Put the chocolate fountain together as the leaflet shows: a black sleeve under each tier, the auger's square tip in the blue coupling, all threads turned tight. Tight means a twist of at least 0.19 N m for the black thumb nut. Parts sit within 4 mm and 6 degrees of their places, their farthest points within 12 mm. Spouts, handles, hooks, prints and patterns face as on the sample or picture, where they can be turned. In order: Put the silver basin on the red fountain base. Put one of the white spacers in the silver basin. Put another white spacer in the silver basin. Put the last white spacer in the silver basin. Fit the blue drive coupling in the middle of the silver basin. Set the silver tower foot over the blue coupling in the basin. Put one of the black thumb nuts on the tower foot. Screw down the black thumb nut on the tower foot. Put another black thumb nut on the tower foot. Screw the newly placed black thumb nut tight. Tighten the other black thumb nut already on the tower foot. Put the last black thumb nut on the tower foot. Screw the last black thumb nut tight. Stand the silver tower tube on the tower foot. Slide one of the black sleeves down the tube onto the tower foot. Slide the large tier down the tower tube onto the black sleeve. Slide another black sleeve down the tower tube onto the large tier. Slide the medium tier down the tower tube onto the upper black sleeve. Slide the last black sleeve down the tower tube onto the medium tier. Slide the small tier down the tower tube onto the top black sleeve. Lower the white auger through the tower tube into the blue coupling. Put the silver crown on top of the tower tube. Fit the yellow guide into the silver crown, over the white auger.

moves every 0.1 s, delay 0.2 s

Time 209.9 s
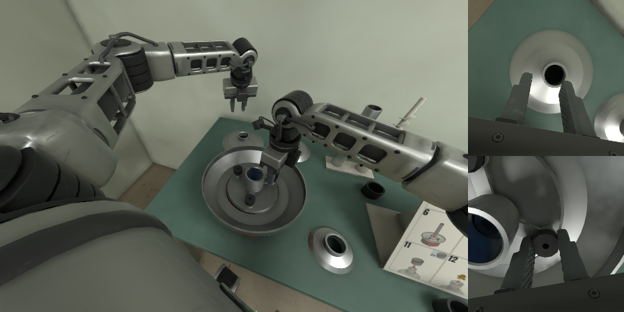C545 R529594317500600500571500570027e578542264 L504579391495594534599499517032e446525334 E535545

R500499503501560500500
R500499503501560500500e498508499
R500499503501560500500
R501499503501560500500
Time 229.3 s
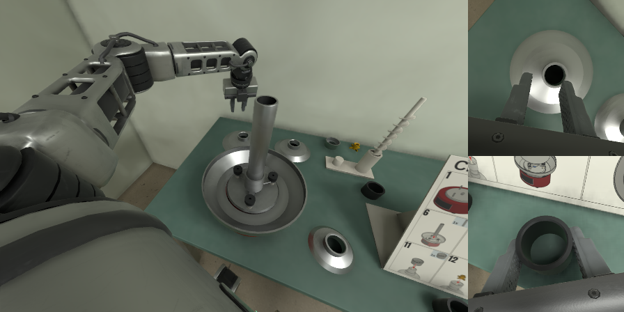C545 R657621228486564575598501518053e614540163 L504580391495594534599499517032e446525333 E535545

R500488500500500500490
R499477501
R493467502
R484462504
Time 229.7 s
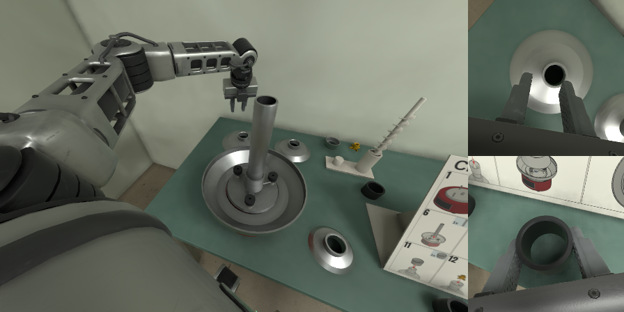C545 R657618228486564575598500518053e614539162 L504580391495594534599499517032e446525333 E535545

R472462510
R461465517
R456468522500498500500e483487479
R454468526
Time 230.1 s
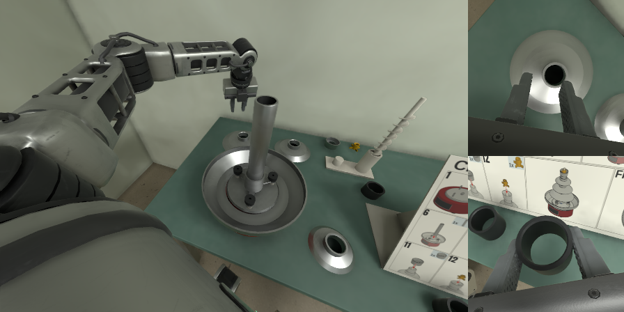C545 R648602232486565575598500518053e608531153 L504580391495594534599499517032e446525334 E535545

R453468529501498501500
R453468529500498501500
R454469529500497501500
R454468529
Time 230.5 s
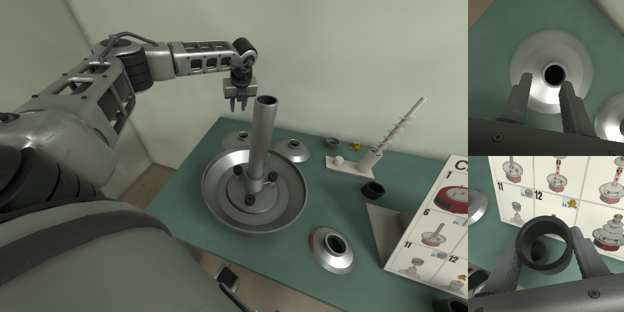C545 R628588243484564575598500520053e602525146 L504579391495594534599499517032e446525333 E535545

R454468529501498501500
R454468529500498501500
R454469529500498501500e512510511
R454469529500498501500
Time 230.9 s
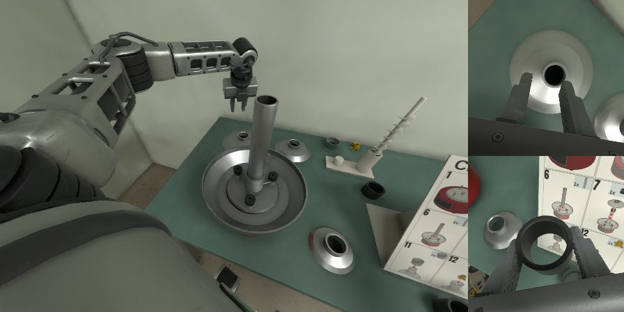C545 R609575255482564574597500524053e602522146 L504579391495594534599499517032e446525333 E535545

R455468530501498500500
R455469530500498501500
R455469529500498501500
R455469529
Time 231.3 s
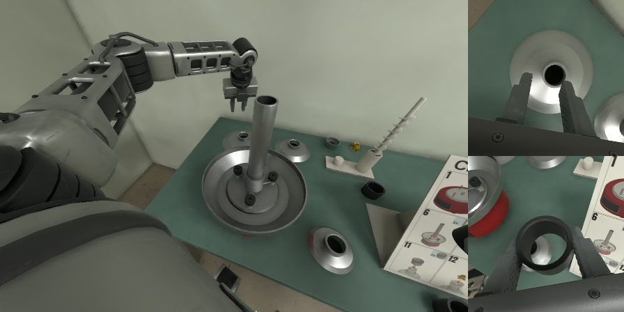C545 R589561268479565574596500527053e609528154 L504579391495594534599499517032e446525333 E535545

R455468529500499501500e524517575
R454468530500498501500e516504583
R454469529500498500500
R454469529500498500500
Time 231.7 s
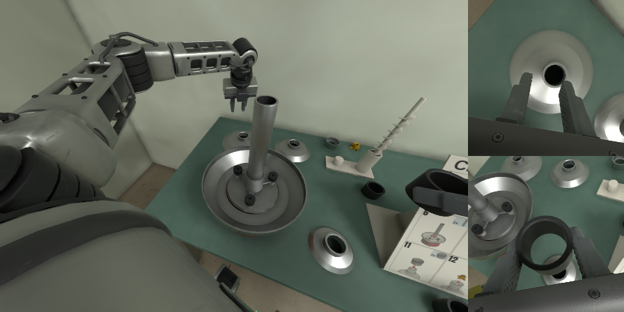C545 R570548280477564573596501529053e621539181 L504579391495594534599499517032e446525333 E535545

R454469529500497501500
R453469529501497501500
R452472530501497500500
R451474531500497500500
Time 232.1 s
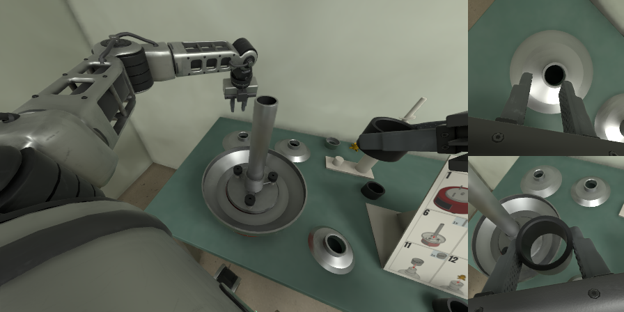C545 R550534292475565572595501533053e620533216 L504580391495594534599499517032e446525333 E535545

R450478531500495500500
R450482531501494501500
R456488528501495501500
R464494523501495500500
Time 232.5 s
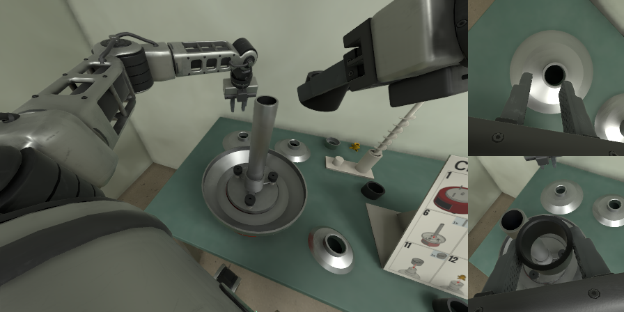C545 R529524306471565570593501538053e607522241 L504580391495594534599499517032e446525333 E535545

R476504515
R488511508500498501500
R496509503500499501500
hold
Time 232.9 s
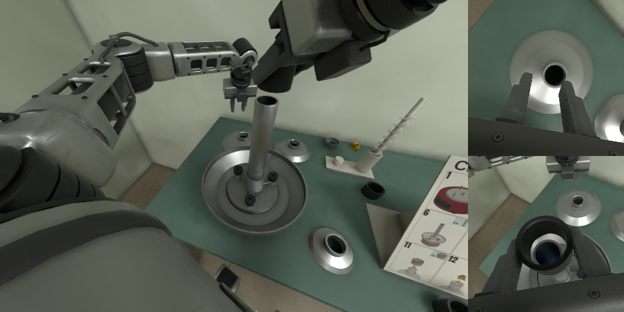C545 R516523314467564569590500543053e595518253 L504580391495594534599499517032e446525333 E535545

hold
hold
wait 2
R499506499
R498512499
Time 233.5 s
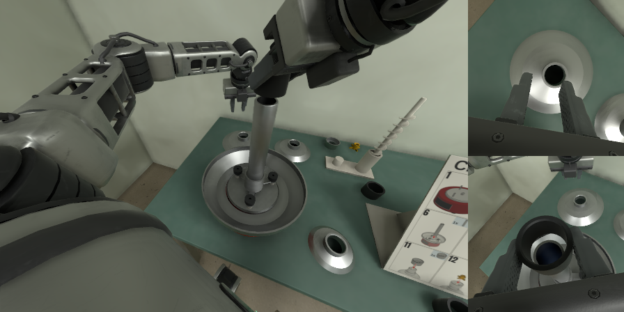C545 R515525315466564569590501543053e595519253 L504580391495594534599499517032e446525333 E535545

R498514499
R499515499
R500521500
R500529501
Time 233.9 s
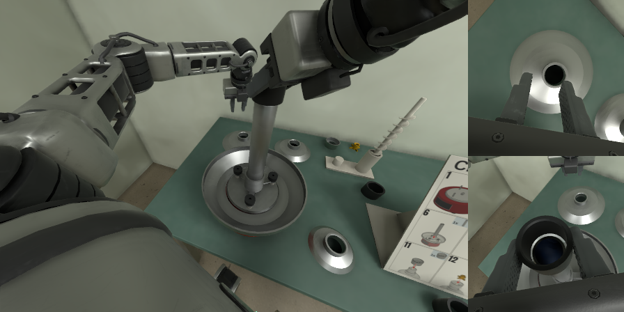C545 R514529314466564569590501543053e595522253 L504580391495594534599499517032e446525333 E535545

R500534500
R500537500
R501539500e505520496 Le500499500
R500539500
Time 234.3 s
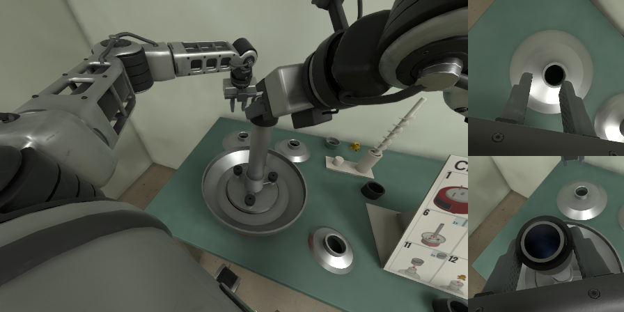C545 R514540314466564569590501543053e597529253 L504580391495594534599499517032e446525333 E535545

R500538500
R500538500
R501538500
R501538500
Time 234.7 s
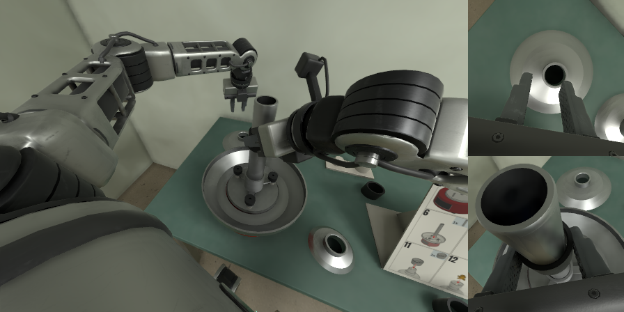C545 R514557314466564569590501543053e598538251 L504580391495594534599499517032e446525333 E535545

R500537500
R500533500e499517495
R501525500
R501516500
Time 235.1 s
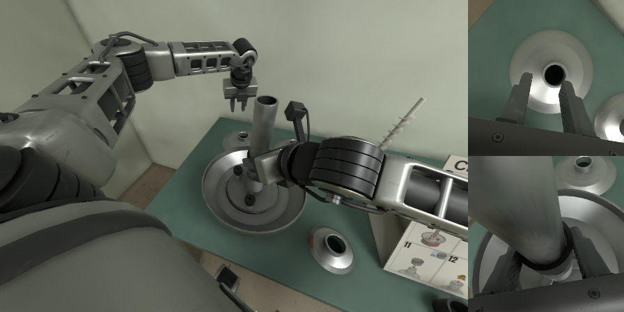C545 R514573314466564569590501543053e598549249 L504580391495594534599499517032e446525333 E535545

R500508500
hold
hold
R500502500500500500511 L500500500500500500536
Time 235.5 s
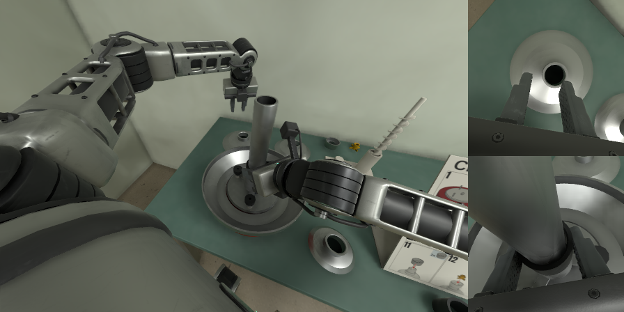C545 R514580315466564569590501543053e598553247 L504579391495594534599499517032e446525334 E535545

hold
hold
L500500500
R501498498 L500501500501501500500
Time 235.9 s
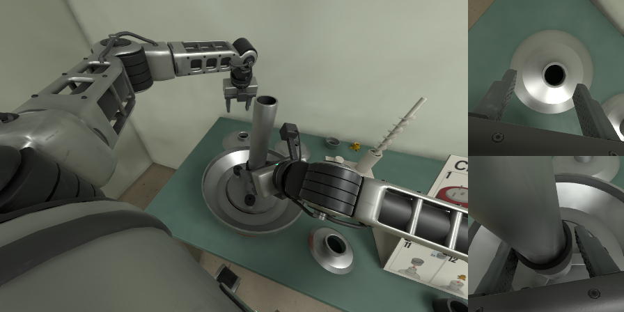C545 R514581314467564569590500543064e598553247 L504579391495594534599499517068e446525333 E535545

R504493493 L500504499503505501500
R508486486 L499509497506509501500
R513480480500501500500 L499514496511516501500
R519477479501502500500 L499518494515521500500
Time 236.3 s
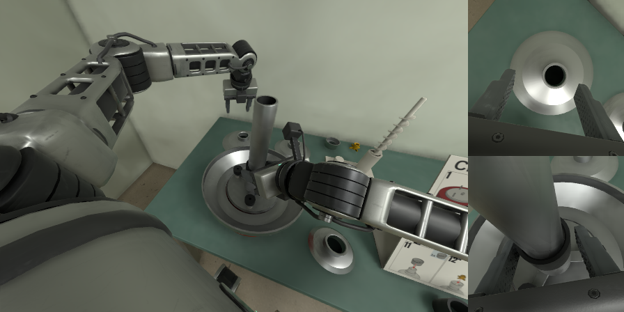C545 R516579312466564569590501543064e599553246 L504581390496593537599500512068e445525333 E535545

R529479486504503502500 L500520492517524498500
R539481495506505503500e526492465 L501521491517526497500
R549482500507508503500e527493458 L502521491516526495500
R554480502509509503500e525494452 L502521491516525494500
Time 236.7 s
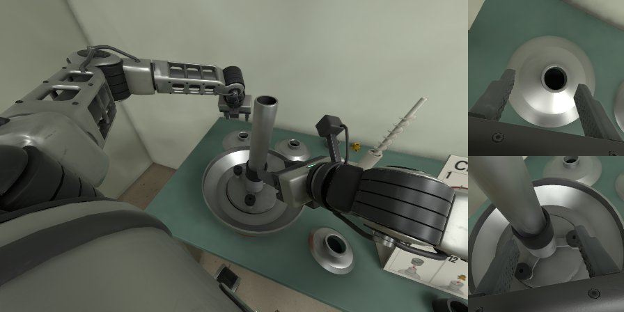C545 R526570305468560573592501540064e607549239 L504588388511582556598499481068e434529331 E535545

R557480502510509503500 L504522495513521494500
R558479502510509503500 L506523499510517495500
R559480502509509502500 L507522504506510496500
R559481501507509501500 L507518506503505498500
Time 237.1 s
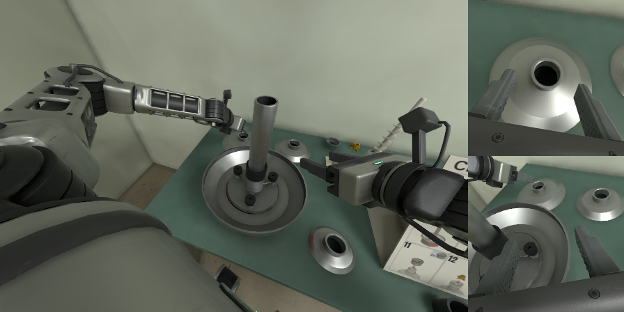C545 R549561306476549584596500528064e618546219 L506598385538568563586500449068e422535326 E535545

R559481501503510500500e507483463 L505510505
R558481500500510500500
R558482500496509500500 L500500501
R559484499492509499500
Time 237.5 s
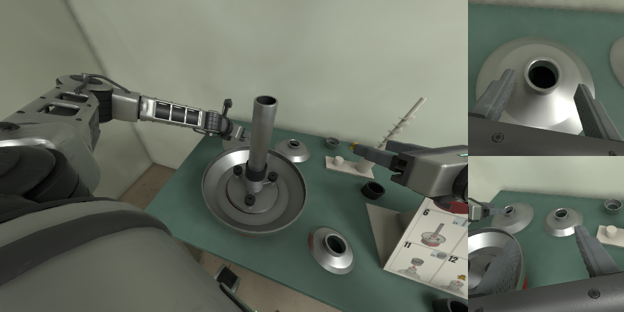C545 R574553306487542590599500514064e622542200 L508604386544564563582500443068e423539326 E535545

R559484499488509499500
R558485498485509500500
R557485498484509500500
R556486497485509500500
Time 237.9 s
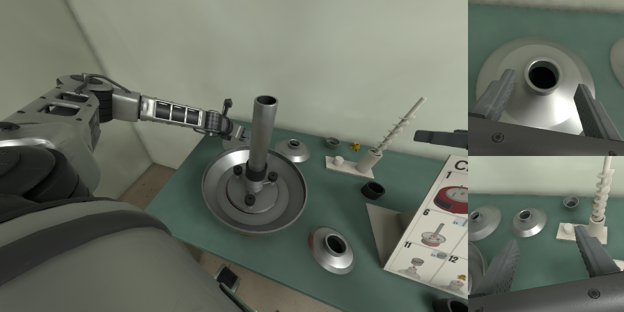C545 R600546306499554584600500501064e622534193 L508604387544564563582500443068e423539326 E535545

R553486497486509501500e499482517
R548487497487508502500 Le501496501
R537490498490506501500
R525494499493504500500
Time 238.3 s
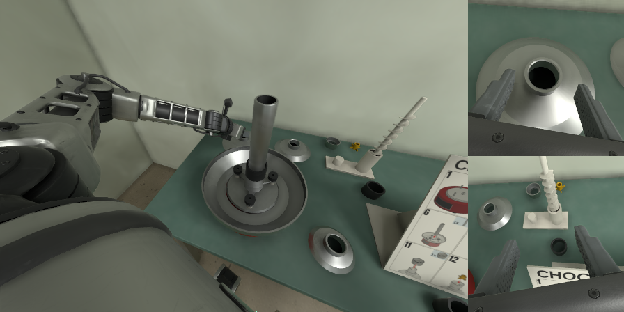C545 R623539305508571570599501488064e622527198 L508604387544564563582500443068e423538326 E535545

R513498499497503500500
R504499500
hold
hold
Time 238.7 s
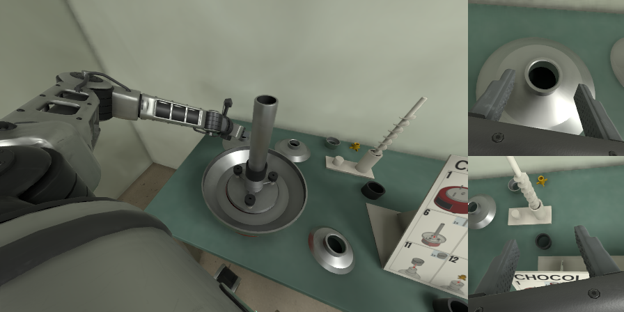C545 R632537304510577563599501483064e622523203 L508604387544564563582500443068e424538326 E535545

L503508505
L507515510
L509518513499500500500
L509518513
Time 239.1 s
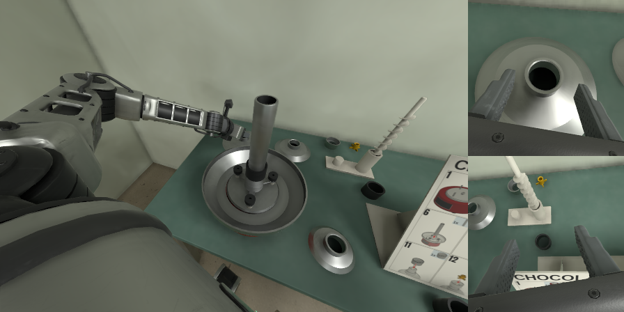C545 R632537304511576564599500483064e622523203 L509606388544564563582500443068e425538327 E535545

L508516512
L506513509
L503507505
hold
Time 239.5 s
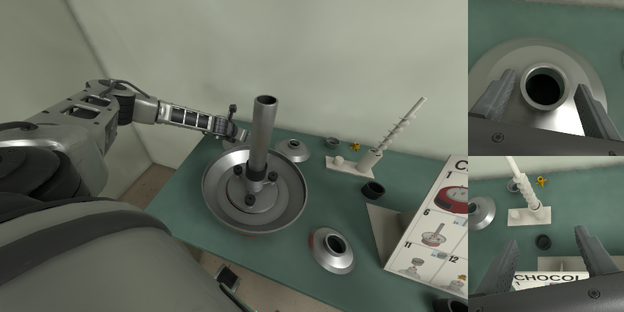C545 R632537304511576564599500483064e622523203 L512613393544565563582499443068e432542329 E535545

hold
hold
L500500500500499500460
L500500500500500500460
L500500500500500500460
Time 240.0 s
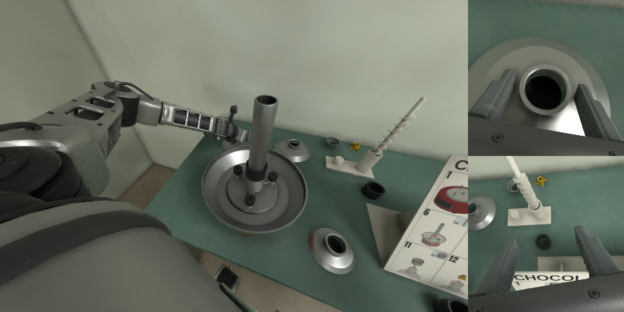C545 R632537304511576564599500483064e622523203 L513615394544565563582500443068e433543330 E535545

L500500500500500500490
L500498500500500500490
L500488500500500500490
L501475500500501500500
L503461496500505500500e490476499
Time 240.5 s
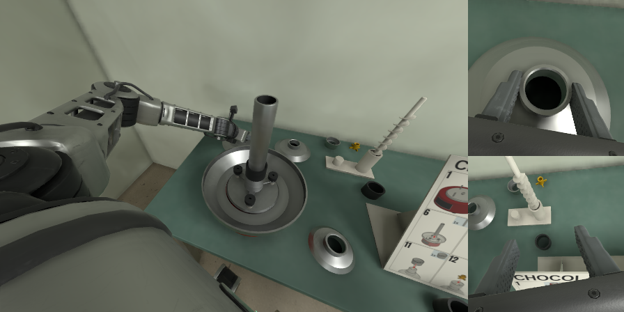C545 R632537304511576564598500483064e622523203 L513615394543565563583500444054e433543330 E535545

L504453490500510500500e485469497
Re500500500 L507448484501516500500e483467494
L509449478500521500500
L510450477500522500500
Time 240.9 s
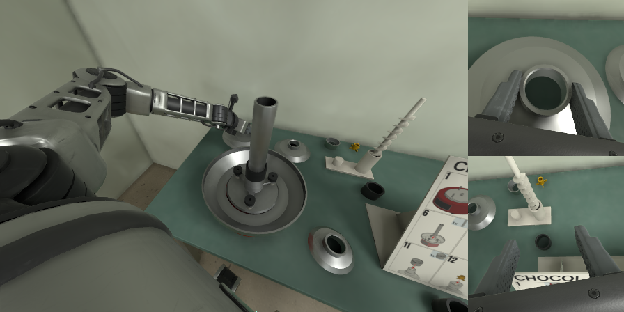C545 R632538304511576564599500483064e622523203 L514601392548565559578500438054e429535329 E535545

L509453478500521499500
L509454478500522499500
L510449475500524500500e489500494
L511443471500527500500e493500496
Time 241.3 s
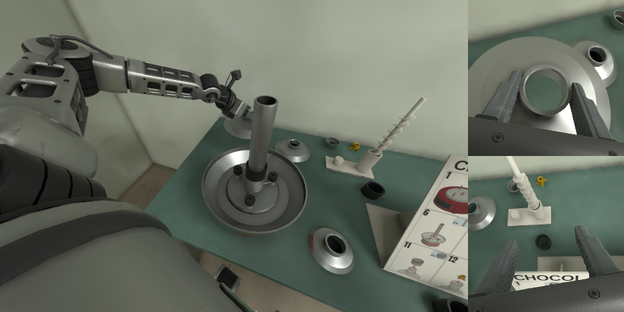C545 R632537304511576564598500483064e622523203 L517579383563565542556499417054e422523325 E535545

L510441470500528499500e500494499
L510439470500528499500
L510441470500527499500
L509441470500527499500
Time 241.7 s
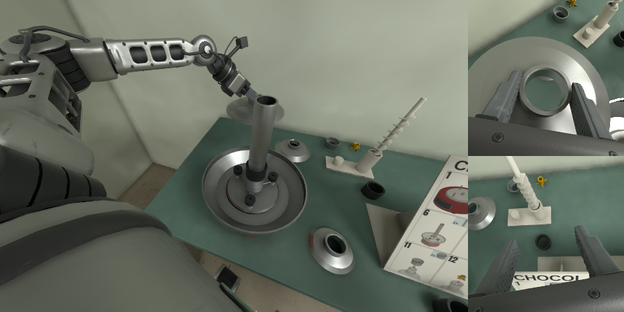C545 R632537304511576564599500483064e622523203 L521557371574565516521499402054e420521324 E535545

L508441471500527500500
L507442469500528500500
L506446466500529499500e532477506
L502452462500529499500
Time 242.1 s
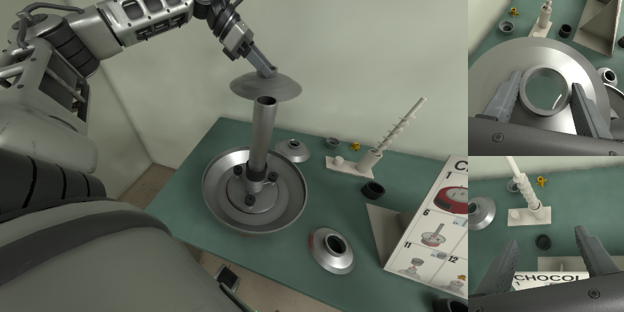C545 R632537304511576564599500483064e622523203 L525532359575565485481499402054e427516326 E535545

L496465455500529500500
L490480448500529500500
L485495443500528500500
L482506443499527500500
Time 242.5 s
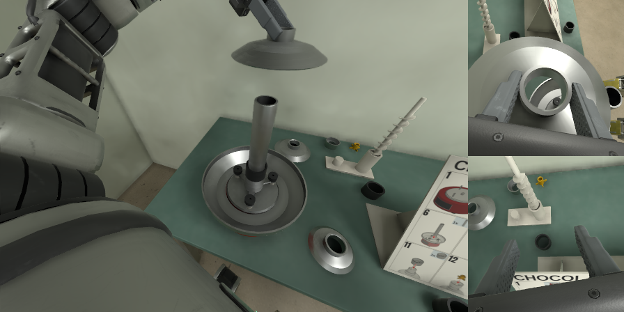C545 R632537304511576564598500483064e622523203 L525512342562565455441500419054e439507328 E535545

L482512451499523500500e490506499
L486515462499517500500
L491521475500510500500
L495527486500506501500
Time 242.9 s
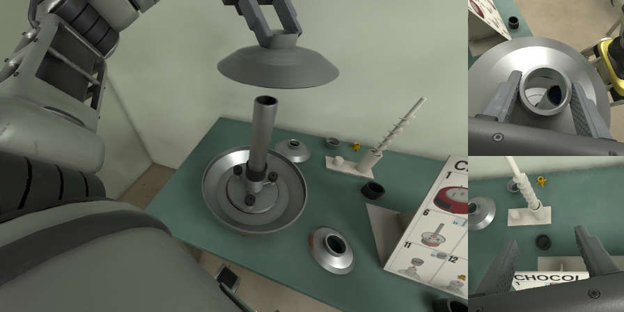C545 R632537304511576564599500483064e622523203 L519513319540564435415500448054e437509328 E535545

L498527495
L499521499
L500511500
hold
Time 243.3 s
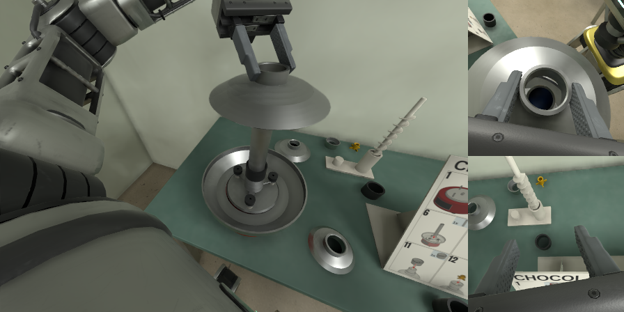C545 R632537304511576564599500483064e622523203 L516523311532564431410499457054e434513328 E535545

L500500500
hold
L499501500
L499506499
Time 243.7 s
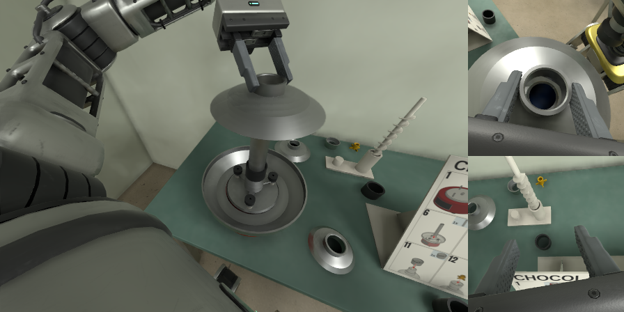C545 R632537304511576564599500483064e622523203 L516526311532565431410499457054e433514329 E535545

L500511499499500499500
L500513499
L500516500500500500500
L500522500
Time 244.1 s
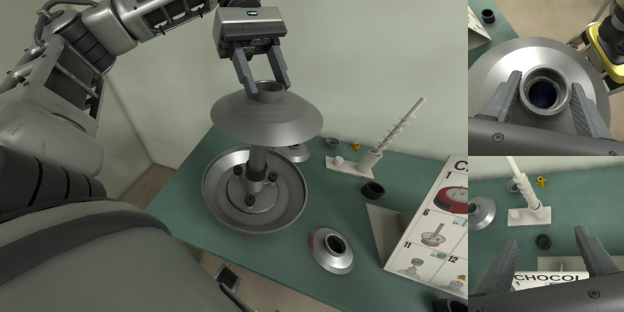C545 R632537304511576564599500483064e622523203 L516529311533564430410500457054e432516329 E535545

L500528500e494507499
L500533500
L500536500
L500537500
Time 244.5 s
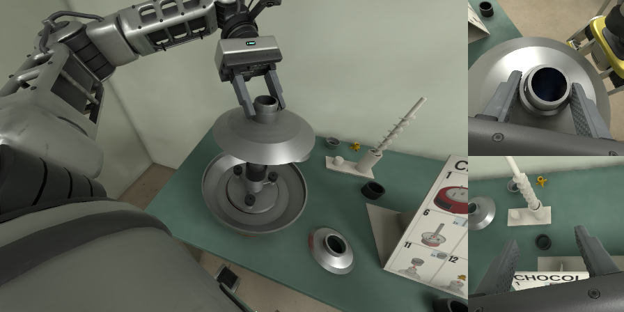C545 R632537304511576564598500483064e622523203 L516539311533564431410499457054e431519329 E535545

L500537500
L500537500
L500536500
L500534500e498509500
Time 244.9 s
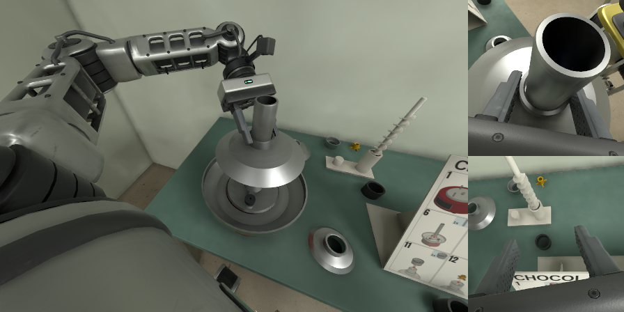C545 R632537304511576564599500483064e622523203 L516555311533564430410499457054e429524329 E535545

L500530500e499505500
L500521500
L500513501
hold
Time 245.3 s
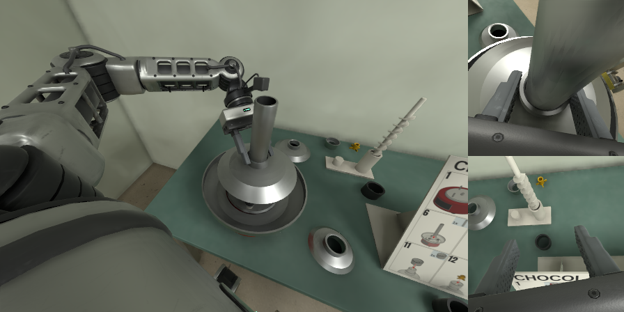C545 R632537304511576564599500483064e622523203 L516570311533564430410499457054e429529329 E535545

L499502500
hold
hold
R500500500500500500504 L500502500500500500510
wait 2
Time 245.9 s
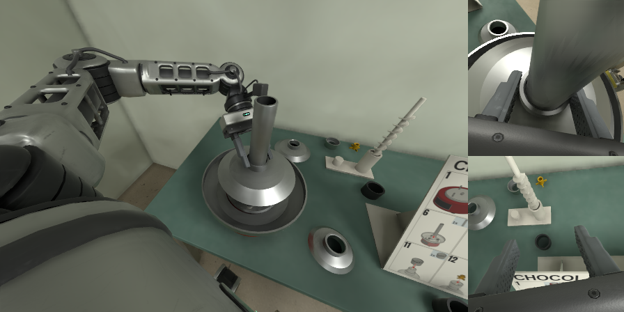C545 R632537304511576564599500483064e622523203 L516572311533564430410500457054e429530329 E535545

hold
R499502498 L498498502
R498507491500498500500 L495491509
R497514481501497500500 L493484517500499500500
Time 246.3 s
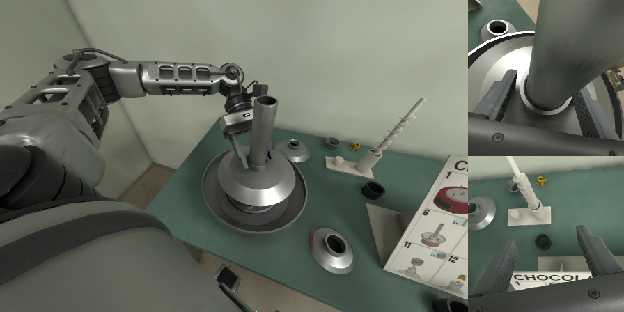C545 R632537304511576564599500483068e622523203 L516572311533564430410500457064e429530329 E535545

R496522470502495499500 L492480523501497501500
R494528461503494499500 L493482525502494501500
R492532456504493500500 L497487524504487502500
R492533455504493500500 L501493523505479504500
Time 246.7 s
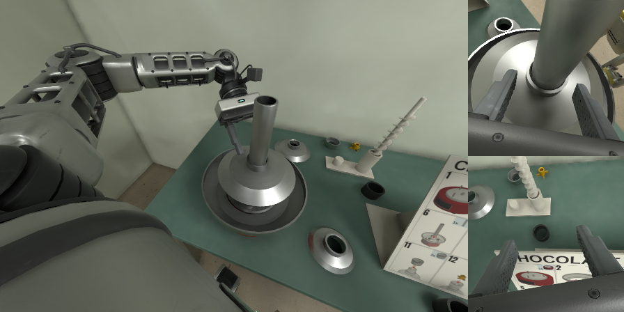C545 R631545295508575566599500488068e622527193 L513565319535565432411499454064e428528328 E535545

R492534455503493500500 L505496523507474506500
R492534455503493500500 L506498525507471507500
R493535456503493501500 L505498525506469507500
R493536458503493501500 L504497526505469507500
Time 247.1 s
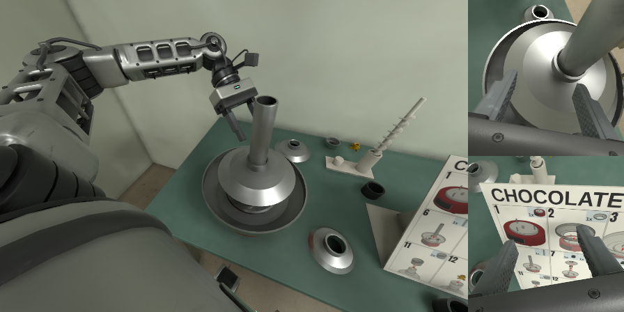C545 R627559275502571570600500498068e617532169 L514562329549573451430499428064e422526326 E535545

R493539462502494500500 L503497526505470509500e495489496
R494541466502494500500 L503497526504470510500
R495542469502495500500 L502497525502469509500
R496543472502495500500 L501498524501469509500
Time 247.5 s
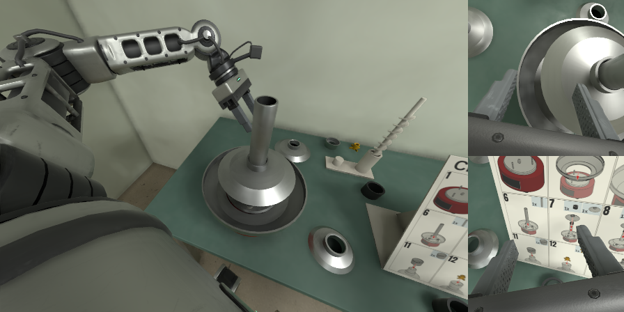C545 R624575258495568573600500507068e607530151 L515561340555582482469499405064e418523323 E535545

R496544475501496500500e493503491 L501497524500469510500
R497544478501496500500 L501496524499470510500
R497543480502496500500 L500497523498470509500e519485506
R497540482501497500500 L500497521498473508500e519484505
